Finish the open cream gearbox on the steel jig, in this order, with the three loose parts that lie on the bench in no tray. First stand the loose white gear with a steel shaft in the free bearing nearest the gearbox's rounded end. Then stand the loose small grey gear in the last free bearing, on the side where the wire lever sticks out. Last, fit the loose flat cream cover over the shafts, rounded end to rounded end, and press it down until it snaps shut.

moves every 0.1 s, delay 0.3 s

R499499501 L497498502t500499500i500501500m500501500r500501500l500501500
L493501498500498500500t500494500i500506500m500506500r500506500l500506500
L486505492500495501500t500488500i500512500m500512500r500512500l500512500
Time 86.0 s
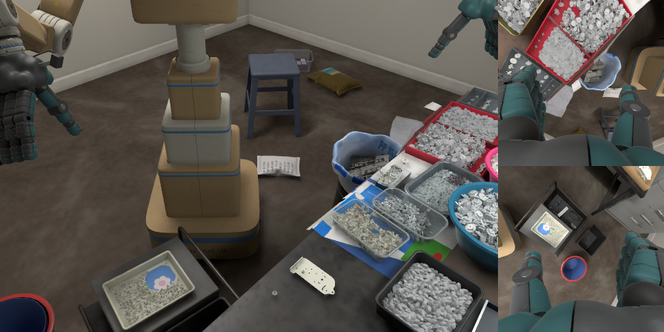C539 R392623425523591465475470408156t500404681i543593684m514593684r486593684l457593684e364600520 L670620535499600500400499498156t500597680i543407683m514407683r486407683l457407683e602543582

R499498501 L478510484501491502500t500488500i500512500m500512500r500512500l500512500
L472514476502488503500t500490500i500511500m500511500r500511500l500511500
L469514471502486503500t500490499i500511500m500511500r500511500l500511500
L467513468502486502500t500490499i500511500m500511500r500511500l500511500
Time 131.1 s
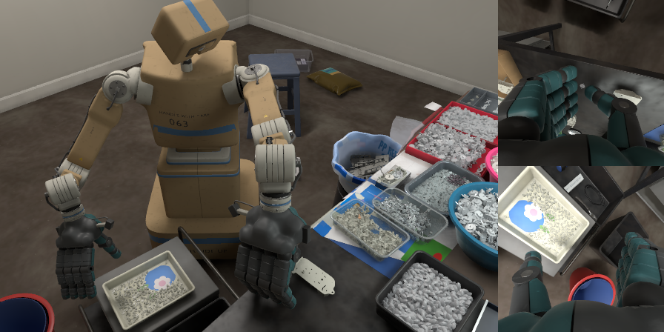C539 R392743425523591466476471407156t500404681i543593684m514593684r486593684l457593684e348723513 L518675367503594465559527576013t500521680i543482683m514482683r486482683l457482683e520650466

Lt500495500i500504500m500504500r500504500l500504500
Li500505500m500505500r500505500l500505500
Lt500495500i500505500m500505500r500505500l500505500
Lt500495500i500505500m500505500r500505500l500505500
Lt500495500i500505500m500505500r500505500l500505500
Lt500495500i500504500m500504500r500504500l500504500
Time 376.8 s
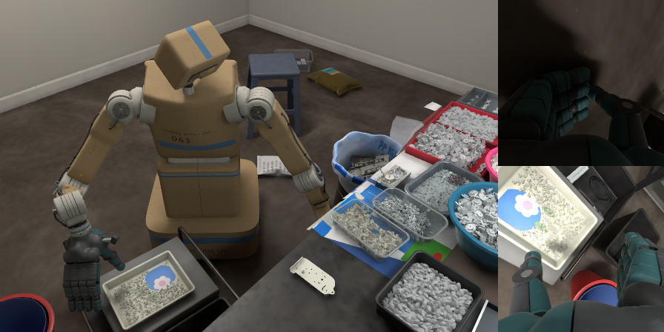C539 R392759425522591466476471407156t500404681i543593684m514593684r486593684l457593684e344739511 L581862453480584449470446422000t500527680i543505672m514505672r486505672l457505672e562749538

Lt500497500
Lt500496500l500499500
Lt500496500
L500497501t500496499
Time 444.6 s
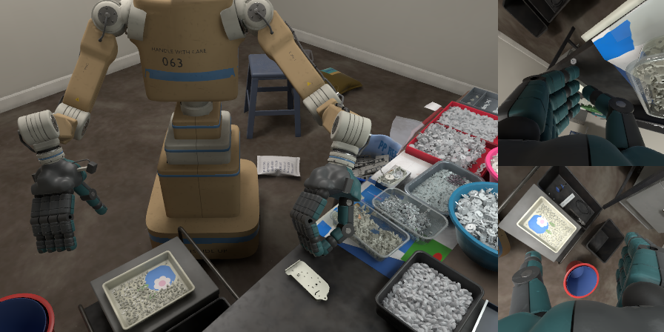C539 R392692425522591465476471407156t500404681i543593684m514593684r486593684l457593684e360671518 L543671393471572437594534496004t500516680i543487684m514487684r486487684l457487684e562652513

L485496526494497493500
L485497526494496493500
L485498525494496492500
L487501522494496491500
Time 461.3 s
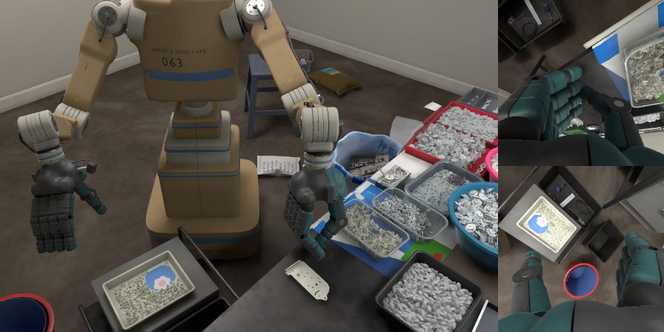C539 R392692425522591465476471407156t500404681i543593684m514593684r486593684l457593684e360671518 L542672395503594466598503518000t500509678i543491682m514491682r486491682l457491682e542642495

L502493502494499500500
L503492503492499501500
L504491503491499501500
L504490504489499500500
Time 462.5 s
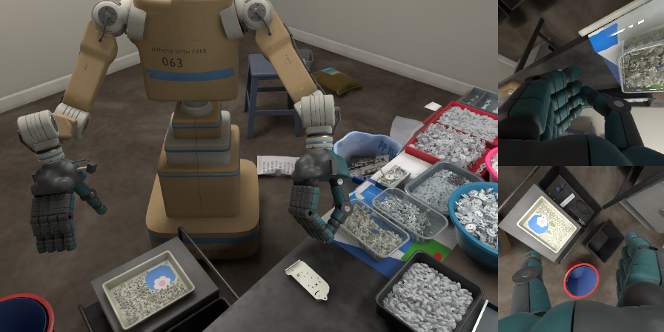C539 R392692425523591465476471407156t500404681i543593684m514593684r486593684l457593684e360671518 L546665397505574433597511520000t500509678i543491682m514491682r486491682l457491682e554656511

L502497503489500500500
L502497502491499500500
L501498502493499500500
L500498501495500500500
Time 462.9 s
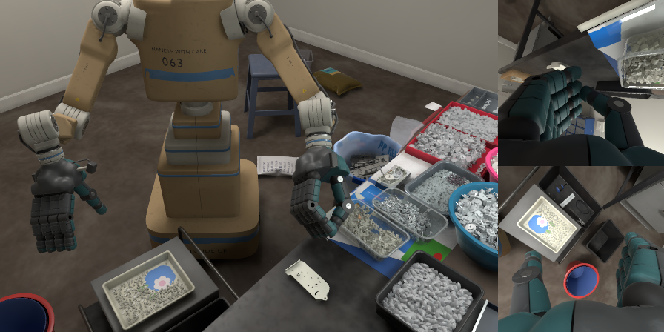C539 R392692425523591465476471407156t500404681i543593684m514593684r486593684l457593684e360671518 L547664397505561421597516518000t500509678i543491682m514491682r486491682l457491682e558663521

hold
L500497501499500500500
hold
hold
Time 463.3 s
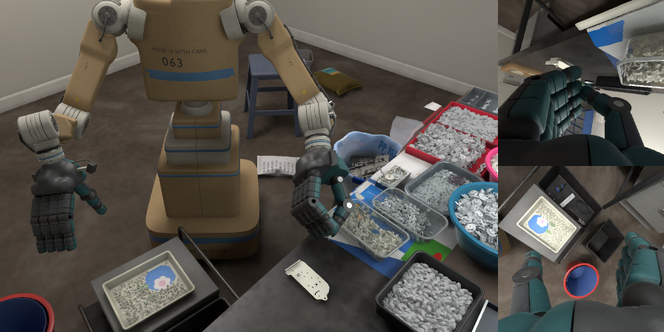C539 R392692425522591465476471407156t500404681i543593684m514593684r486593684l457593684e360671518 L548664397505553415597518517000t500509678i543491682m514491682r486491682l457491682e560666526

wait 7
L499499499
L498499497
L498499495
L497499493
L497500492
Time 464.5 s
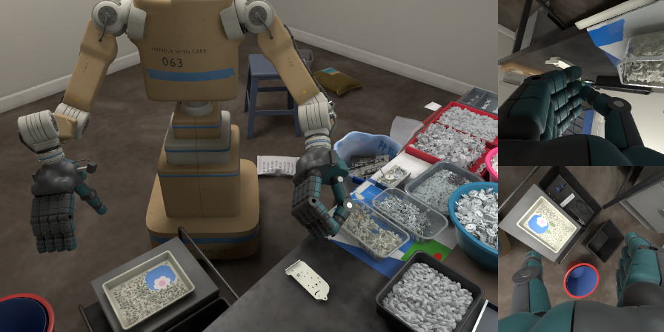C539 R392692425522591465476471407156t500404681i543593684m514593684r486593684l457593684e360671518 L548664397505553415597518517000t500509678i543491682m514491682r486491682l457491682e559666526

L497500493
L497499495
L498498497
L499498498
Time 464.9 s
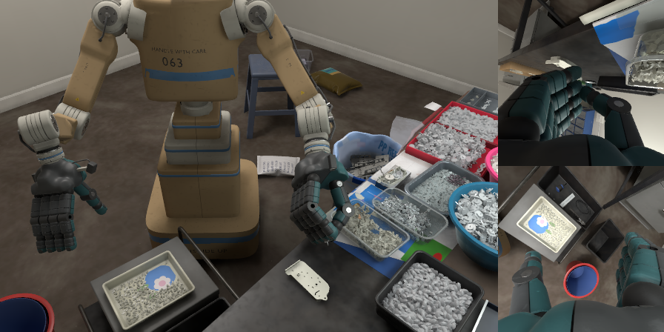C539 R392692425522591465476471407156t500404681i543593684m514593684r486593684l457593684e360671518 L547664394505553415597518517000t500509678i543491682m514491682r486491682l457491682e557666523

hold
hold
hold
hold
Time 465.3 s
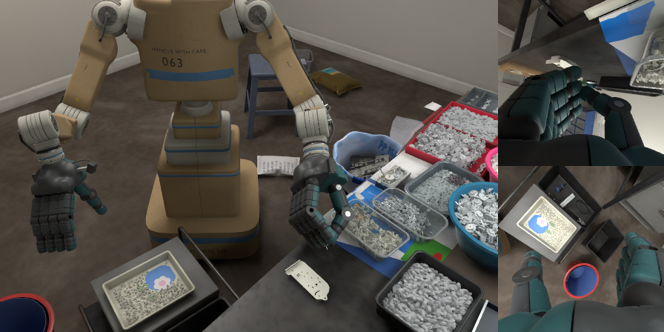C539 R392692425522591465476471407156t500404681i543593684m514593684r486593684l457593684e360671518 L546665392505553415597518517000t500509678i543491682m514491682r486491682l457491682e555666522

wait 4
L500498501500499501500
L500498501500499502500
L499498501499498504500
L500498501499496505500
L500498501500495507500
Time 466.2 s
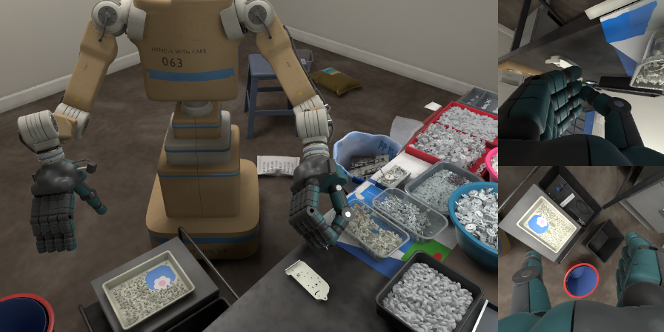C539 R392692425522591465476471407156t500404681i543593684m514593684r486593684l457593684e360671518 L546665391506553415597519518000t500509678i543491682m514491682r486491682l457491682e555666521

L499497501500495509500
L500498501499494510500
L500498501499493511500
L500498502499492512500
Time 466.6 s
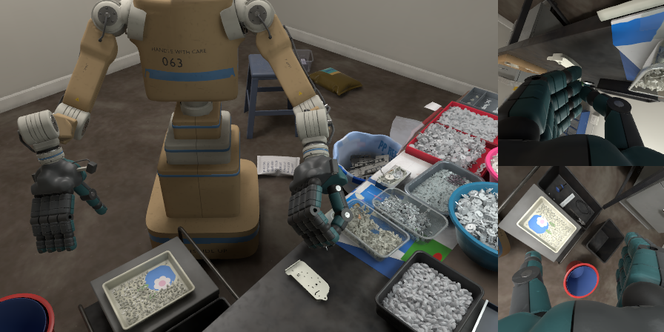C539 R392692425522591465476471407156t500404681i543593684m514593684r486593684l457593684e360671518 L546665391506553415593528523000t500509678i543491682m514491682r486491682l457491682e555666521

L499498501499492512500
L499499501499493512500
L500498501499493512500
L500498502499492512500
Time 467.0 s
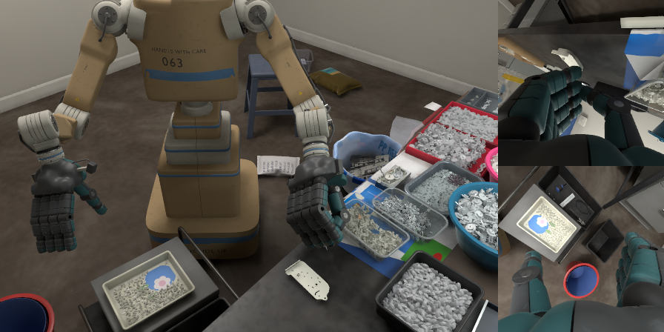C539 R392692425522591465476471407156t500404681i543593684m514593684r486593684l457593684e360671518 L546665392506553415584543533000t500509678i543491682m514491682r486491682l457491682e555666521

L500498501499492512500
L499498501499493512500
L500498501499493512500
L500498501499493512500
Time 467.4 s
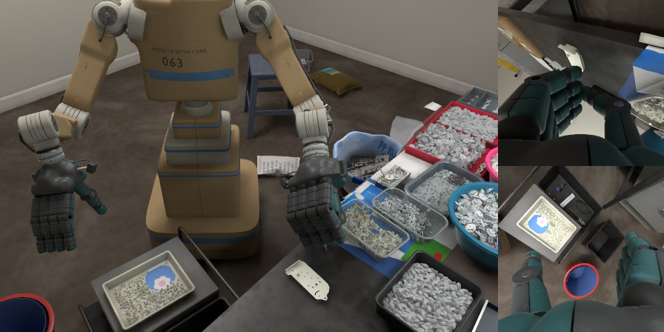C539 R392692425522591465476471407156t500404681i543593684m514593684r486593684l457593684e360671518 L546665392506553415570558541000t500509678i543491682m514491682r486491682l457491682e555666522

L500498501499493511500
L500498501499493510500
L499498501499494509500
L499498501500495508500
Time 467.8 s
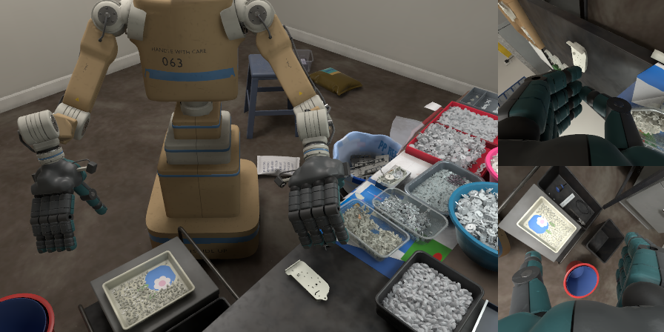C539 R392692425522591465476471407156t500404681i543593684m514593684r486593684l457593684e360671518 L546665391505553415553570547000t500509678i543491682m514491682r486491682l457491682e555666522

L500497501500496506500
L500497501499498504500
L500498502499499502500
L500499502500499501500
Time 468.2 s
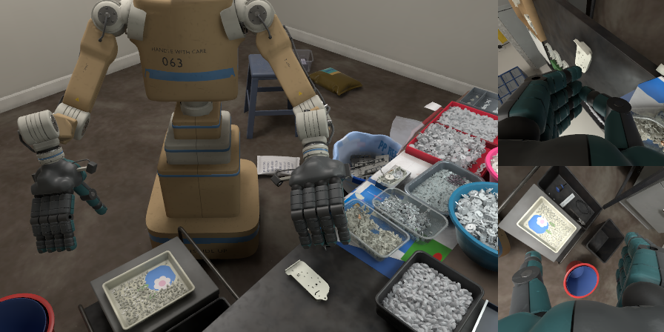C539 R392692425522591465476471407156t500404681i543593684m514593684r486593684l457593684e360671518 L546665391506553415539577551000t500509678i543491682m514491682r486491682l457491682e555666521

hold
hold
hold
hold
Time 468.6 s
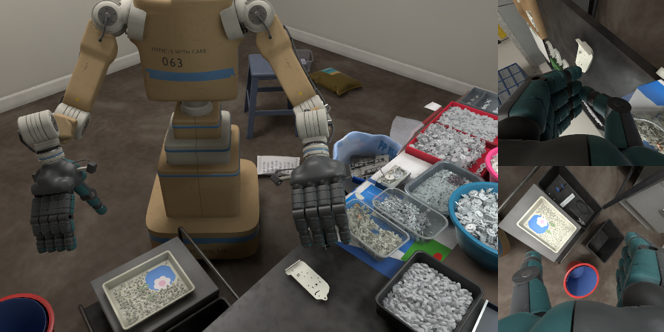C539 R392692425522591465476471407156t500404681i543593684m514593684r486593684l457593684e360671518 L546665392506553415535578551000t500509678i543491682m514491682r486491682l457491682e555666522

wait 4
L500498501500500501500
L500498501500499502500
L500497501499497504500
L499497501499496505500
L499498501500495507500
L499498501499494510500
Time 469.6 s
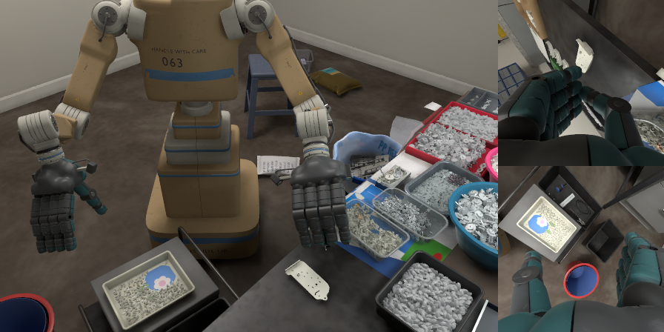C539 R392692425522591465476471407156t500404681i543593684m514593684r486593684l457593684e360671518 L546665392505553415534579551000t500509678i543491682m514491682r486491682l457491682e555666522

L500498501499493511500
L500499501499493512500
L500498501499493513500
L500498501499492513500
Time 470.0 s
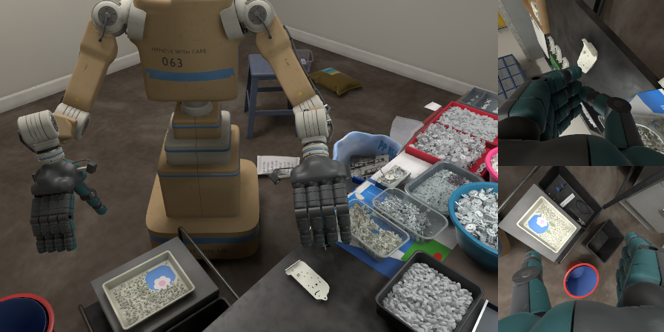C539 R392692425522591465476471407156t500404681i543593684m514593684r486593684l457593684e360671518 L546665391506553415521582553000t500509678i543491682m514491682r486491682l457491682e555666521

L500498501499492512500
L500498501499492512500
L500498501499492512500
L499498501499492512500
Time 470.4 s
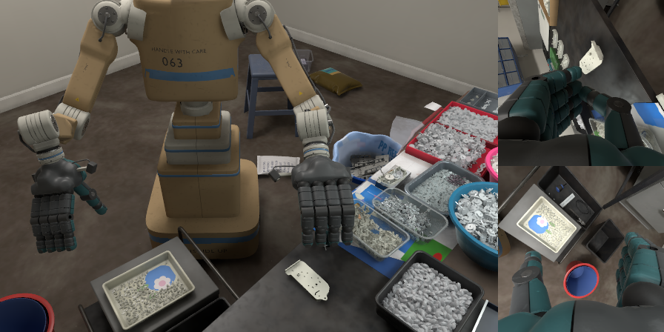C539 R392692425522591465476471407156t500404681i543593684m514593684r486593684l457593684e360671518 L546665391505553415499585553000t500509678i543491682m514491682r486491682l457491682e555666522

L499498501499493511500
L500498502499494510500
L500498502499495509500
L500498501500496507500
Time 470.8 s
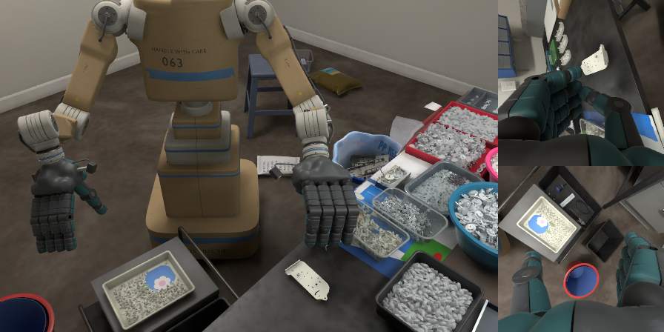C539 R392692425522591465476471407156t500404681i543593684m514593684r486593684l457593684e360671518 L546665391506553415479584551000t500509678i543491682m514491682r486491682l457491682e555666521

L500497501500498504500
L499497501500499502500
L500498501500499501500
hold
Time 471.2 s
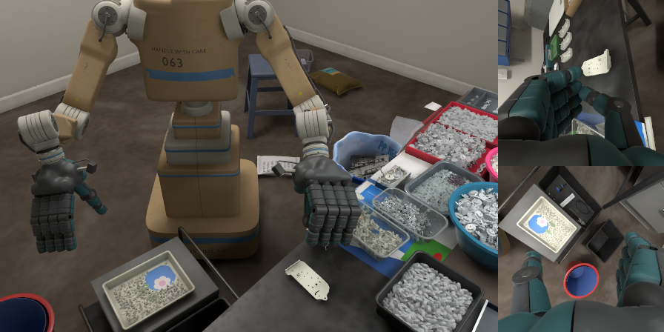C539 R392692425522591465476471407156t500404681i543593684m514593684r486593684l457593684e360671518 L546665392506553415461579547000t500509678i543491682m514491682r486491682l457491682e555666522

hold
hold
hold
hold
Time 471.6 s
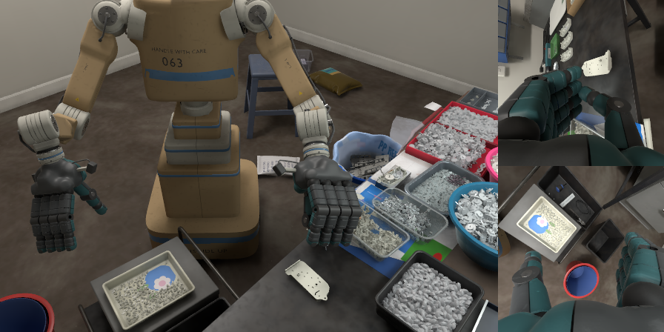C539 R392692425522591465476471407156t500404681i543593684m514593684r486593684l457593684e360671518 L546665391506553415459578547000t500509678i543491682m514491682r486491682l457491682e555666521

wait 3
L499498501499499501500
L499498501499499502500
L500498501500498503500
L500498501500497505500
L499498501499495508500
L500498502499494509500
L500498501499493510500
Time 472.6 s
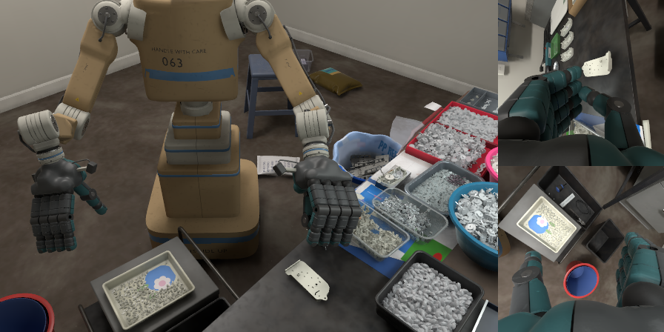C539 R392692425522591465476471407156t500404681i543593684m514593684r486593684l457593684e360671518 L546665391506553415456578545000t500509678i543491682m514491682r486491682l457491682e555666521

L500498501499493512500
L499498501499493513500
L500498501499492512500
L500498501499492512500
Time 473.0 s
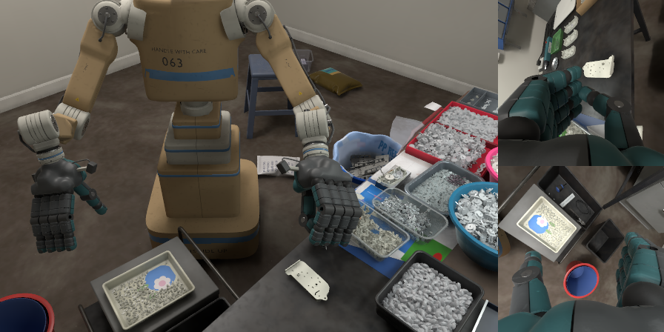C539 R392692425522591465476471407156t500404681i543593684m514593684r486593684l457593684e360671518 L546665391506553415442571540000t500509678i543491682m514491682r486491682l457491682e555666522

L499498501499493512500
L500498501499493512500
L500498501499492512500
L500498501499492512500
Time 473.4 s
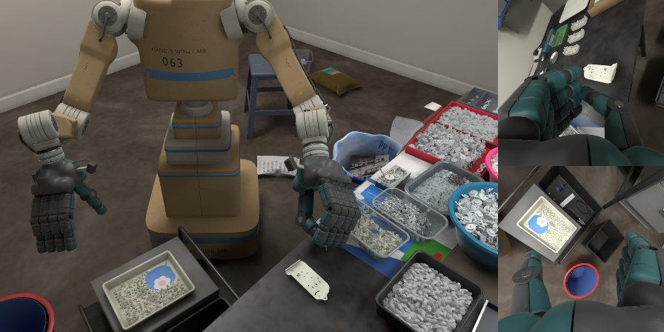C539 R392692425522591465476471407156t500404681i543593684m514593684r486593684l457593684e360671518 L546665391506553415426559532000t500509678i543491682m514491682r486491682l457491682e555666522

L499497501499493512500
L500497501499493511500
L500498502499494510500
L499498502500495508500
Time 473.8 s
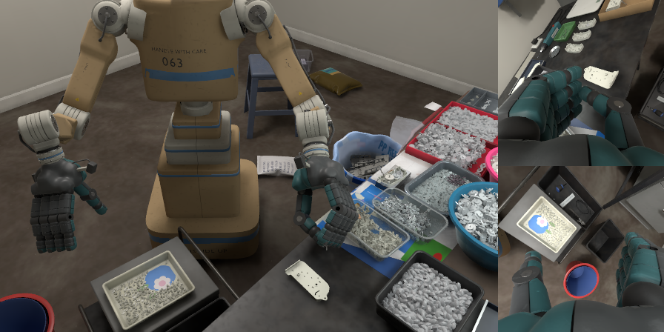C539 R392692425522591465476471407156t500404681i543593684m514593684r486593684l457593684e360671518 L546665391506553415414546523000t500509678i543491682m514491682r486491682l457491682e555666522

L500498501500496506500
L500498500499497504500
L500499501
hold
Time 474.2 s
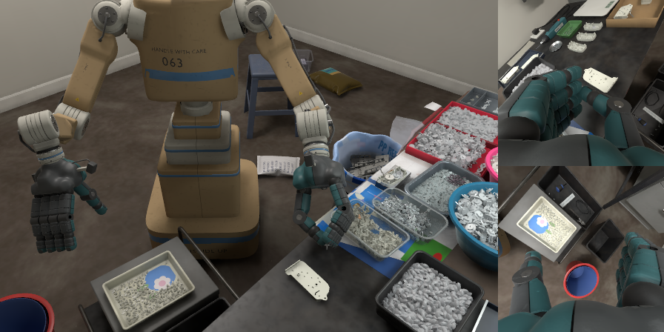C539 R392692425522591465476471407156t500404681i543593684m514593684r486593684l457593684e360671518 L546665392505553415405530513000t500509678i543491682m514491682r486491682l457491682e555666522

L499497501500500500500
hold
hold
hold
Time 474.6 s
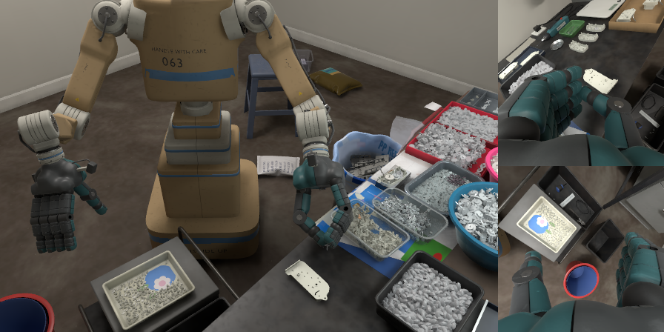C539 R392692425522591465476471407156t500404681i543593684m514593684r486593684l457593684e360671518 L546665391506553415404526510000t500509678i543491682m514491682r486491682l457491682e555666522

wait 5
L501498503
L502497505501500500500
L503495508503500500500
L504492511504500500500
L507490515505500500500
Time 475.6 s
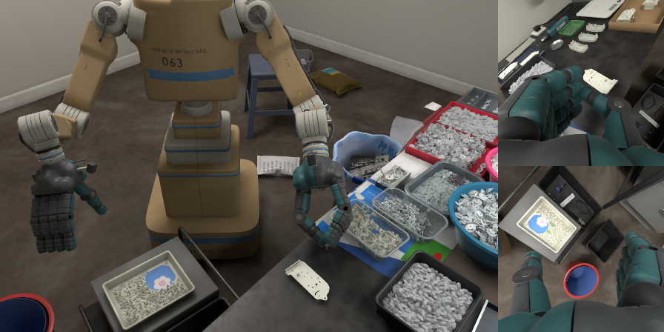C539 R392692425522591465476471407156t500404681i543593684m514593684r486593684l457593684e360671518 L546665392506553415404526510000t500509678i543491682m514491682r486491682l457491682e555666522

L509490518506500500500
L510489520507499500500
L511488522508499500500
L511488522508500499500
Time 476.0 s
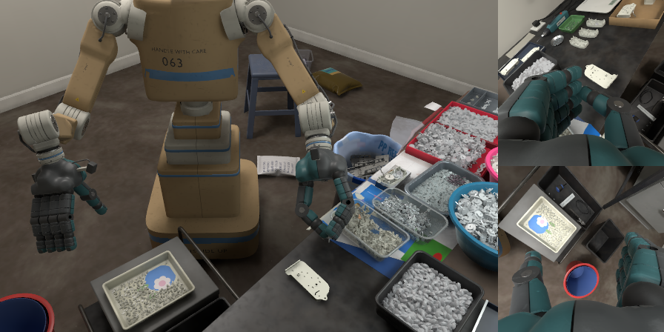C539 R392692425522591465476471407156t500404681i543593684m514593684r486593684l457593684e360671518 L548663396506557418404526511000t500509678i543491682m514491682r486491682l457491682e559664522

L512489522508500499500
L514491522509499500500
L514492521509500500500
L515493521509500500500
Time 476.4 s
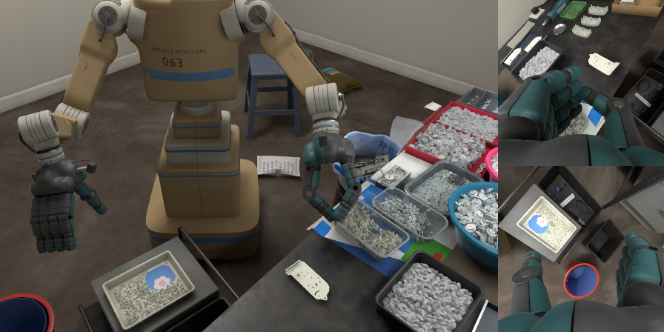C539 R392692425522591465476471407156t500404681i543593684m514593684r486593684l457593684e360671518 L553659405507566425404525513000t500509678i543491682m514491682r486491682l457491682e567658524

L515494521509499500500
L516495521509499500500
L517496521509500500500
L517497521509500500500
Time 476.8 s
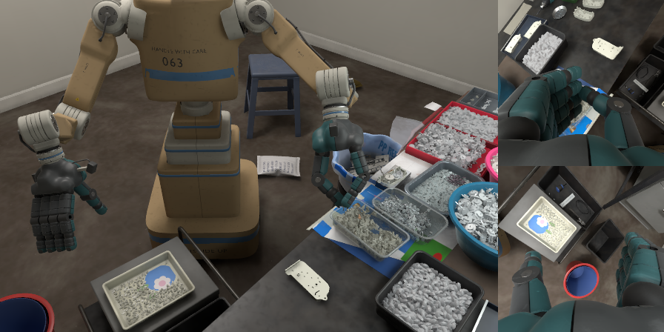C539 R392692425522591465476471407156t500404681i543593684m514593684r486593684l457593684e360671518 L558657413507574433404524516000t500509678i543491682m514491682r486491682l457491682e575650526

L517497521509500499500
L517498521509499499500
L518498520509499500500
L518498520509500500500
